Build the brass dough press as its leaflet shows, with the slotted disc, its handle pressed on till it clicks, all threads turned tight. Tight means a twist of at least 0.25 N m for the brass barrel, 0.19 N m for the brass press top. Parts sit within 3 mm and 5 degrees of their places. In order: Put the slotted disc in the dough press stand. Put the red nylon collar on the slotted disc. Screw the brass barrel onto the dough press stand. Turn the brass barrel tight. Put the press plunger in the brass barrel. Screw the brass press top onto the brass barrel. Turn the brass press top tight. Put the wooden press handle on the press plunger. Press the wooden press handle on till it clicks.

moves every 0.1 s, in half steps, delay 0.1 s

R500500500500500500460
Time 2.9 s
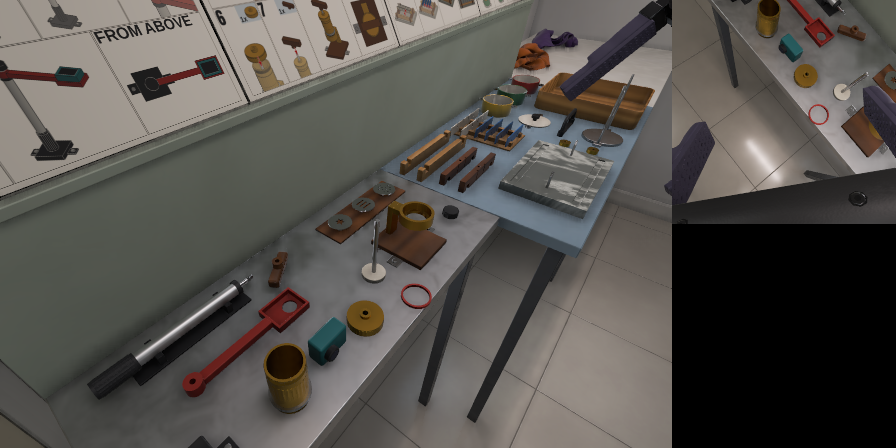C540 R559537320435576501467471590110e660543361

R496508514498500501460
R490522535497502502460
R483538560494504501460
R478548576494504501472
R475552587492506502500
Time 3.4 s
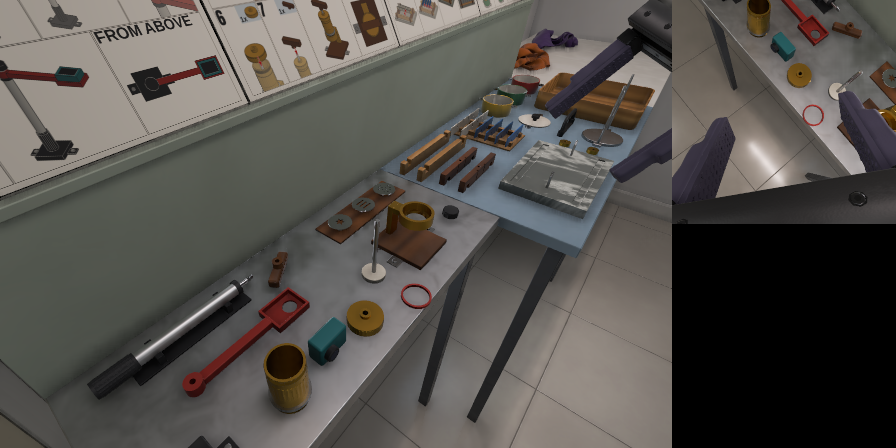C540 R556544331435576499469474591068e661552362

R473556591492506502500
R472558593492506502500
R472558593493506504500
R474556594493506504500
R474556592493506504500
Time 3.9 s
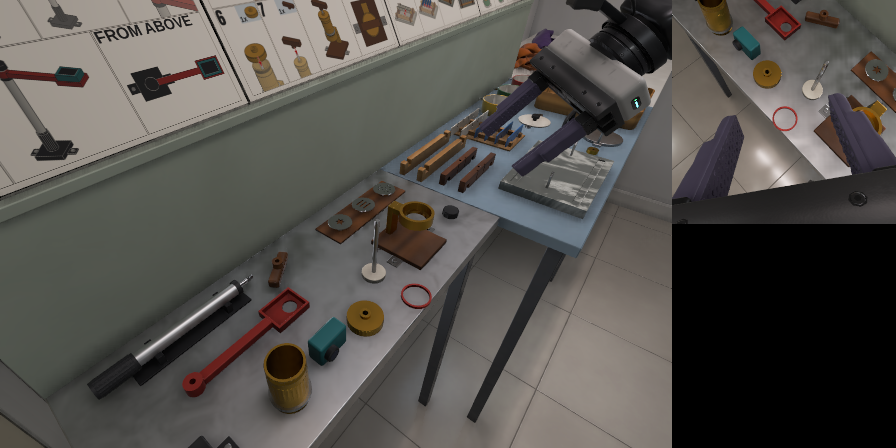C540 R549558353433574496473481594064e661569364

R472558593492506502500
R472558593492506502500
R473558595492506502500
R474556592493506504500
R472556593493506504500
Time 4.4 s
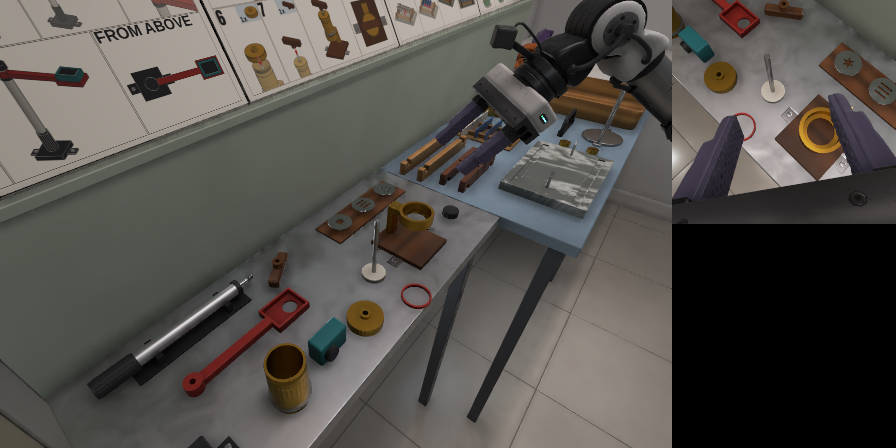C540 R542573376431572493478488597064e656580364

R472556593493506504500
R472556593492506502500
R474556592492506502500
R474556592493506504500
R472556593493506504500
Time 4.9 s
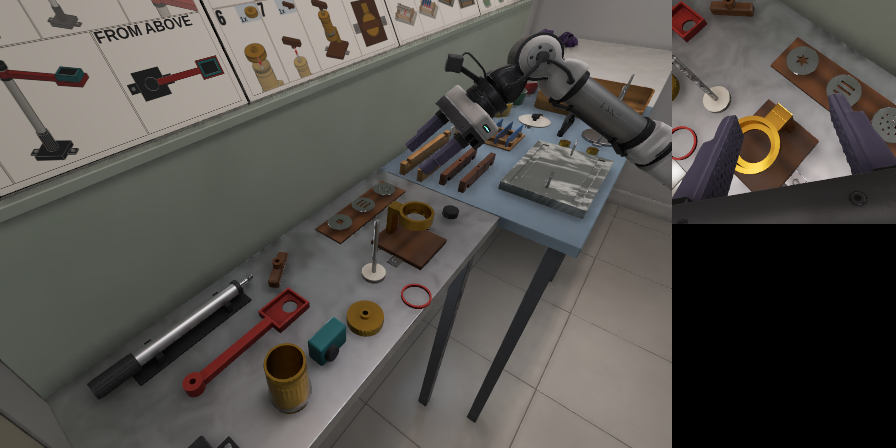C540 R534587399429570491482494598064e648586366

R473554588492506502500
R476552580493506504500
R482550558495506503500
R490546535497504502500
R495532516498502501500
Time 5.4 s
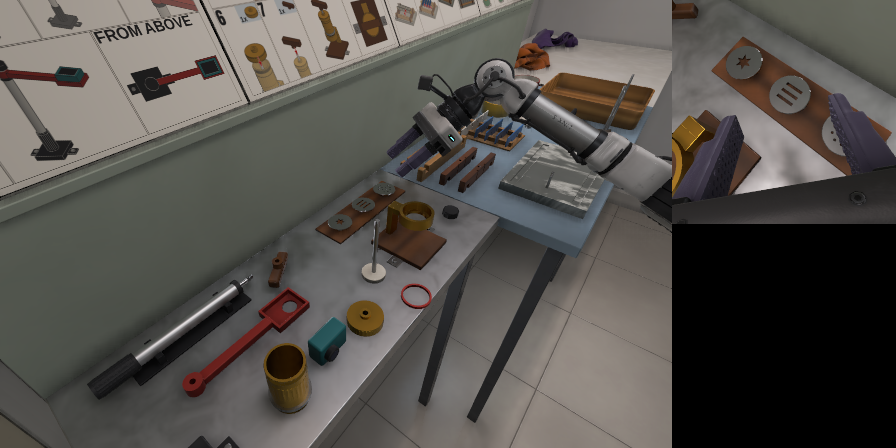C540 R529601416427568489486500599064e638589367

hold
hold
hold
R500500500
R495504498
R481518495
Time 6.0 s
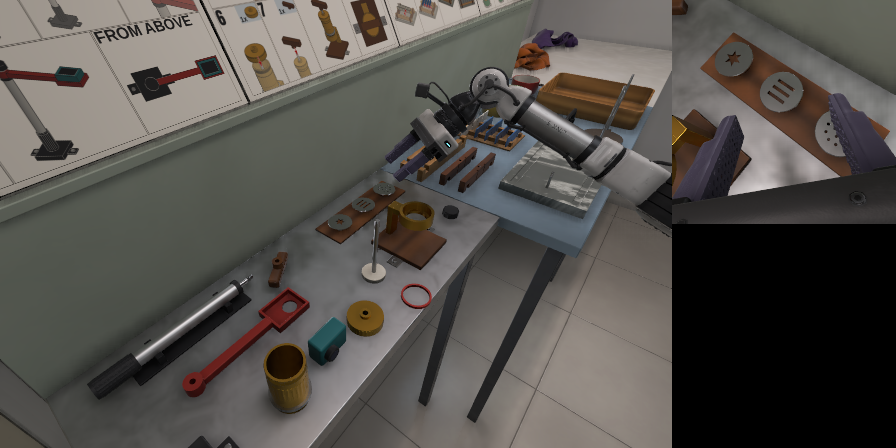C540 R529603417427568489486500599064e638590367

R462532489
R444548485
R436554483
R444560485
R461560492
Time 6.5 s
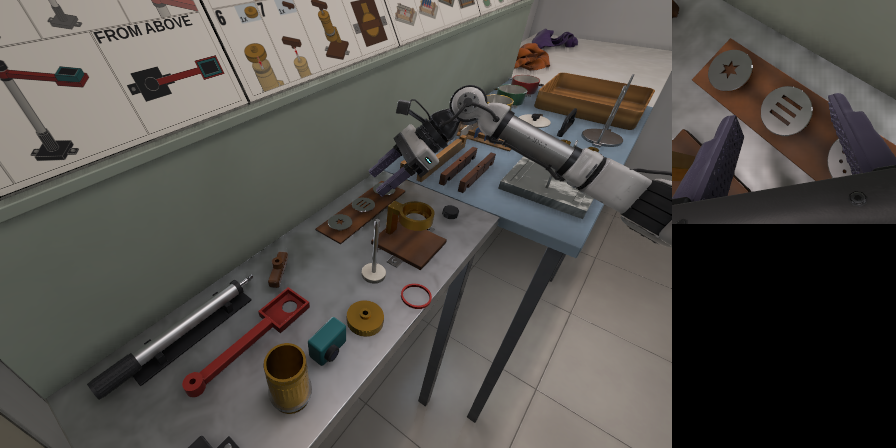C540 R517613413427568489486501599064e630595367

R480550497
R489538497
R497520499
hold
hold
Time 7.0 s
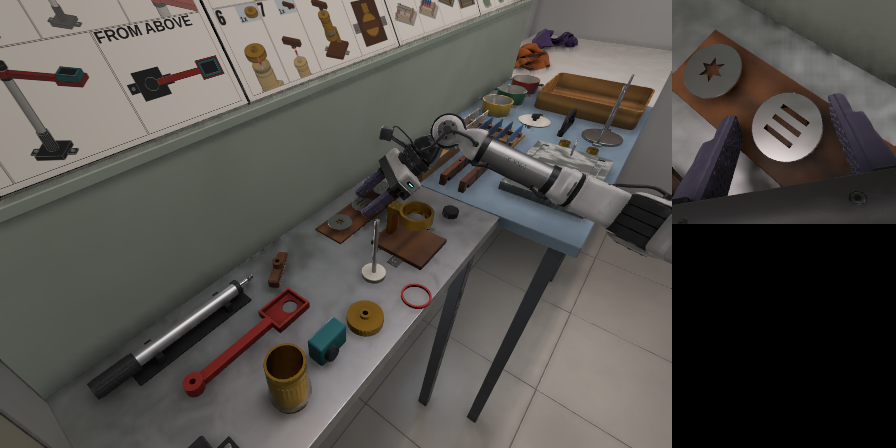C540 R513623412427568489486500599064e628598365

hold
R500500500498500501497
hold
hold
R500500500500500500497
hold
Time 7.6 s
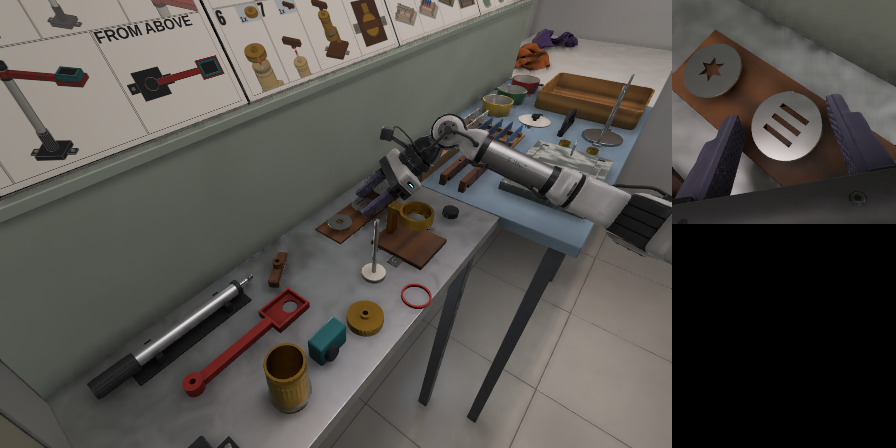C540 R513623412427567489486501599058e628598365

R500500500500500500497
hold
R500500500500500500497
hold
R500500500500500500497
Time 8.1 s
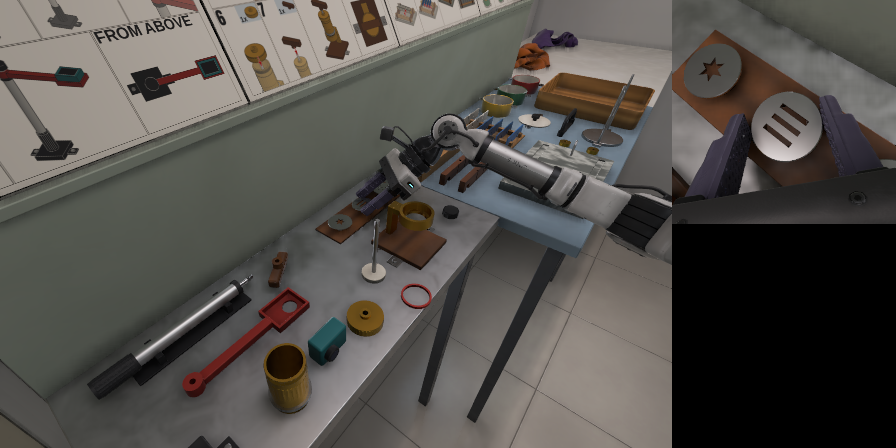C540 R513623412427567489486501599050e628598365

hold
R500500500500500500497
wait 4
R500486500
R500468500
R500446500503500496500
R503432496502500492500
R511418487501500486500
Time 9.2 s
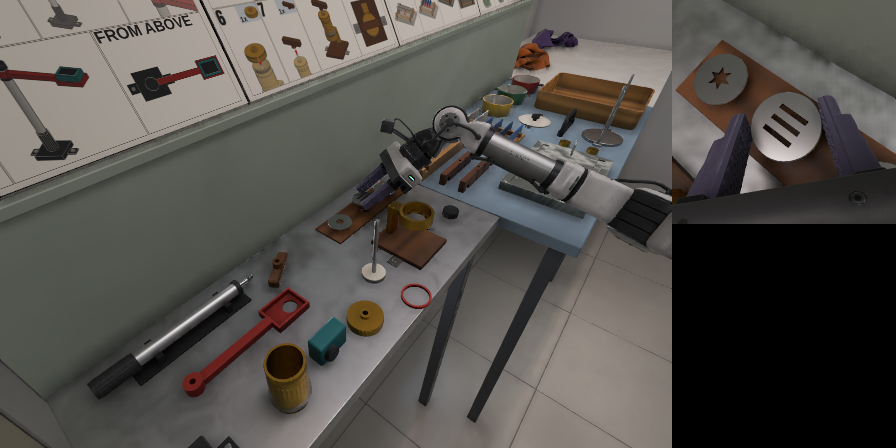C540 R513615412428568490486501599050e628592367

R521414472503500480500
R537424452503500476500
R549444432503500476500
R558468420501500477500e547478499
R563486415502500478500e548486496
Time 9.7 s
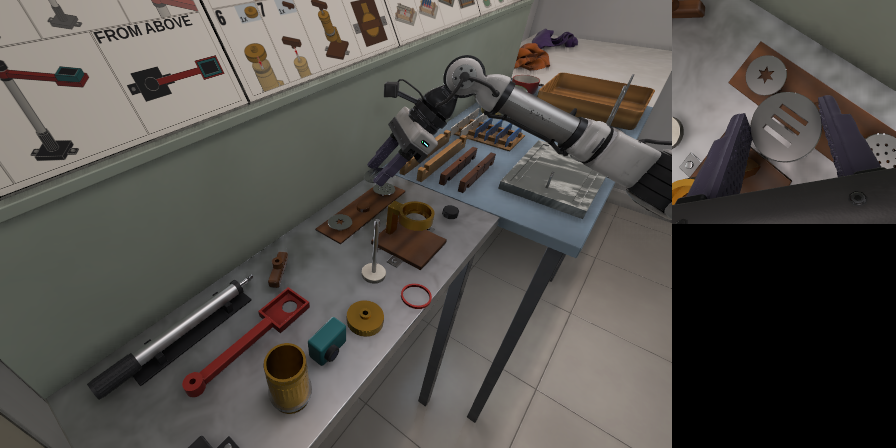C540 R522598402441581492487500599050e635580370

R560496419502500478500
R553500427501498481500
R539512446500498484500
R524522466499498487500
R511520483
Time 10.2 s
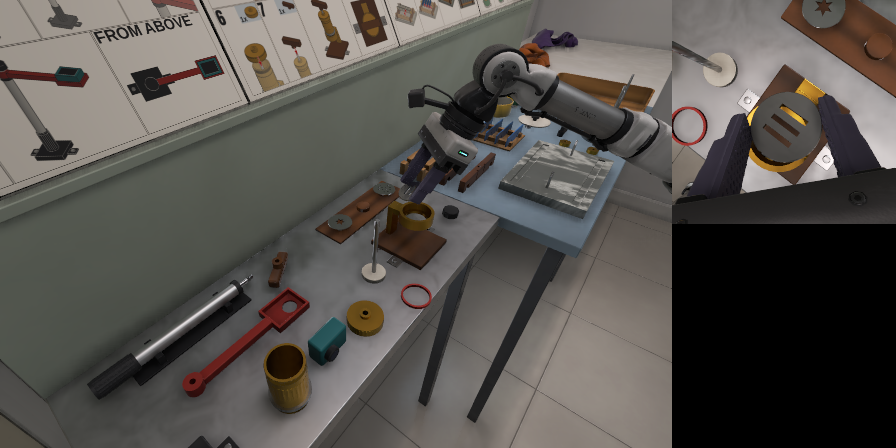C540 R535598385455589494487500599050e644577368

hold
hold
hold
R503512501
R503524501
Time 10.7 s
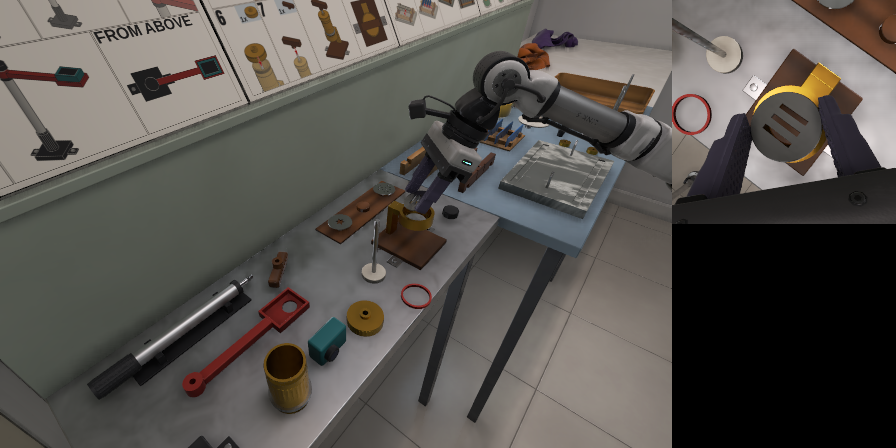C540 R536600383457590493486501599050e644578368

R503528501500502500500
R501520502
R501510502
hold
hold
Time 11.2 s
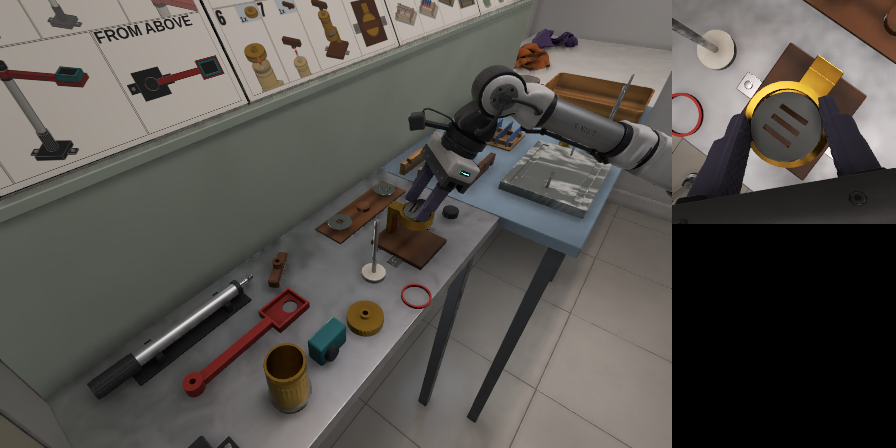C540 R536604383457590494487501599050e645580368

R500500500500500500508
hold
hold
hold
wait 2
R499478494502500495460
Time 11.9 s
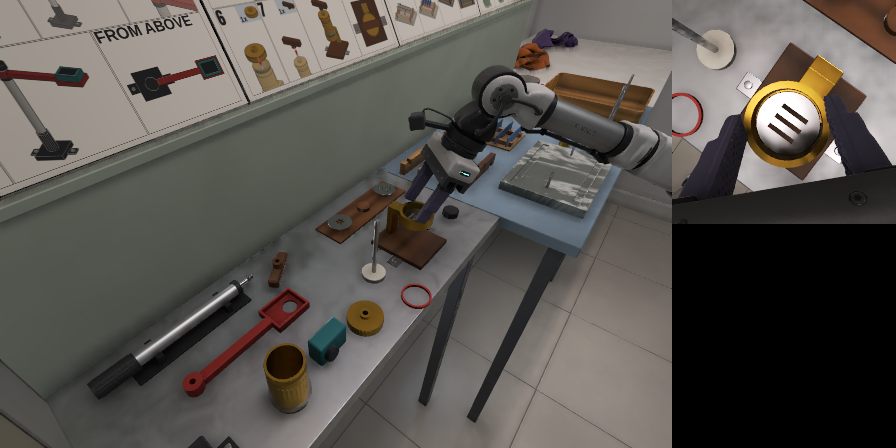C540 R536604383457590494487501599058e645580368

R500460484501500490460
R496464456502500483460
R493486430504500477500
R489504410503498473500
R489512406503500473468
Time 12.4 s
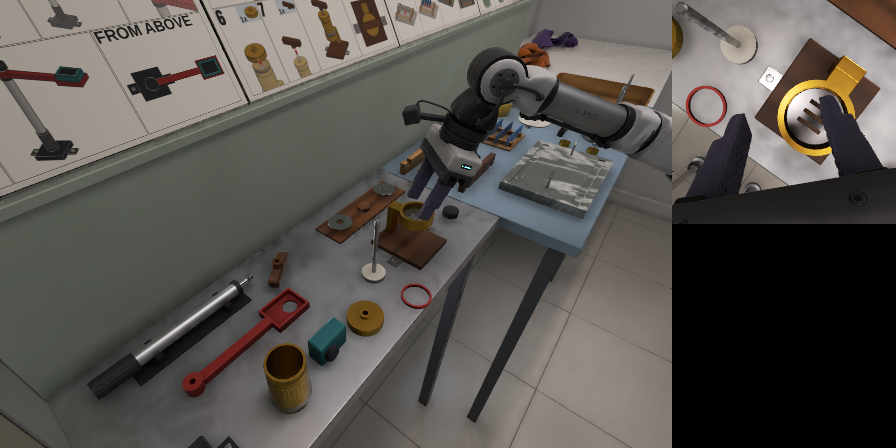C540 R535599374469595496487500599037e639570370

R491524405502500471500
R493536413502500471500
R494552432503500473500
R498560455504500477500
R501556477502500483500
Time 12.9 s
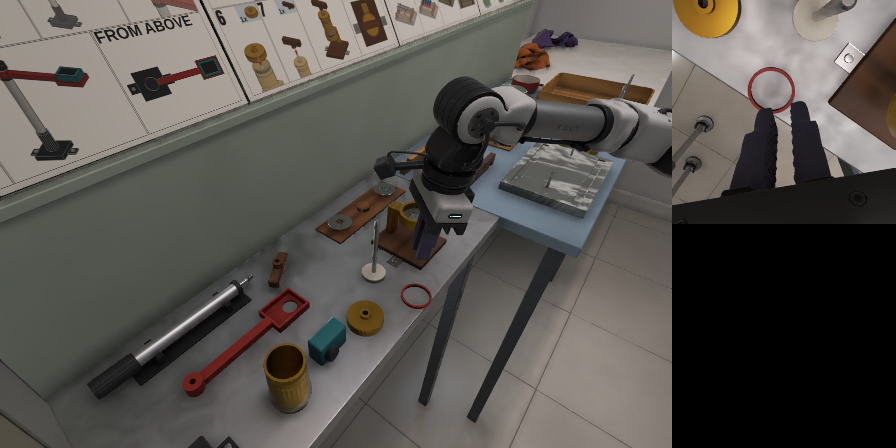C540 R534608353492600499487500599012e625565371

R501546490499500487500e478516501
R501526497e486514499
R500510500501500497500
hold
hold
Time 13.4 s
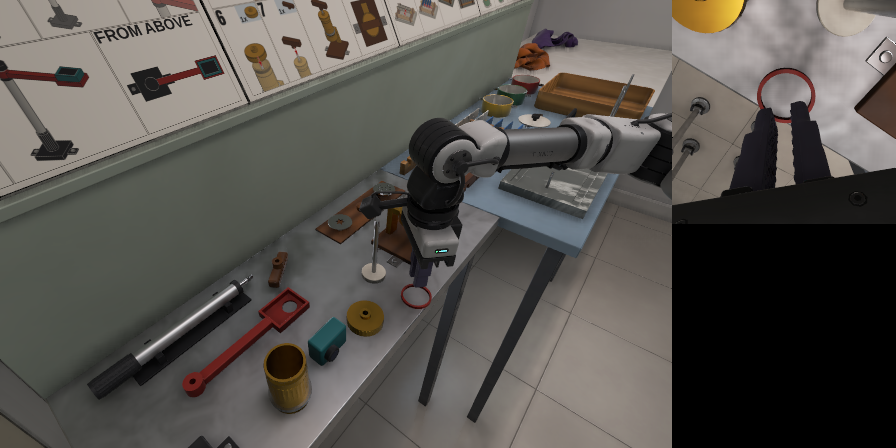C540 R534615351500600500487500599012e622567371

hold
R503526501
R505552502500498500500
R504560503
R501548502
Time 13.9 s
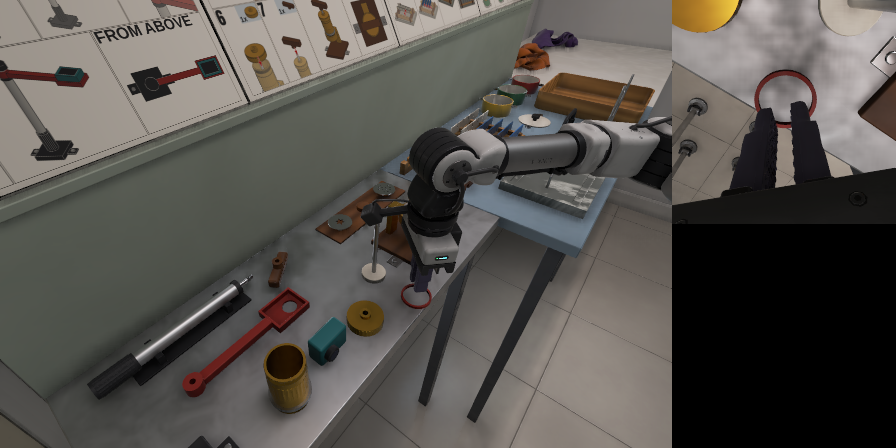C540 R535622351500600500486500599012e623571371

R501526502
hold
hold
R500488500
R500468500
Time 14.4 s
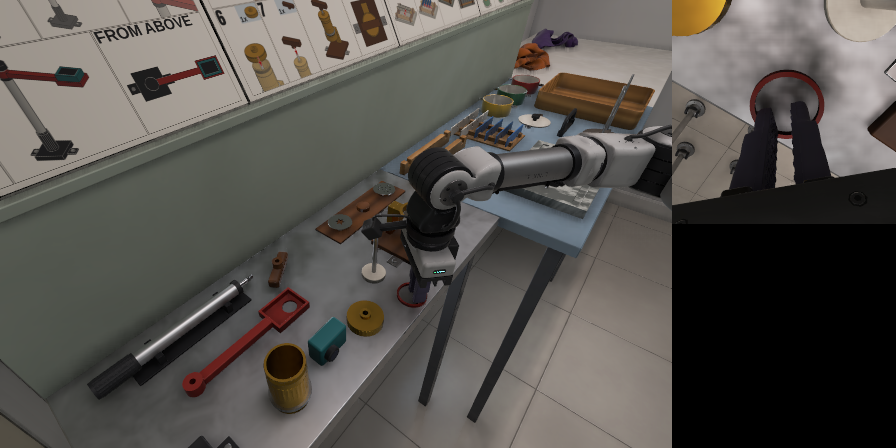C540 R535625351500600500486500599012e623572371

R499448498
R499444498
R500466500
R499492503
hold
